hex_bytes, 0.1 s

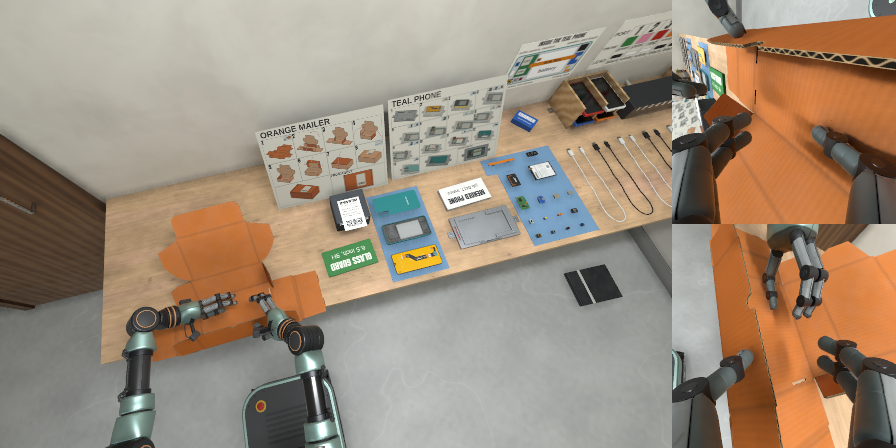R -268 1011 144, -71 60 37, -1 -53 85, 69, tips 0 -42 145, 12 44 147, -12 44 147. L -381 1050 173, 68 66 30, -61 75 -27, 64, tips 0 39 144, 12 -42 147, -12 -43 147. Base. Camera 1094, -3 92 39, 100 3 0

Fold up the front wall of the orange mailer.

8277547837C58077F170B8007F47FB8008008008008008008057FE7FF8008008003678008107FF800800800800800800800800800
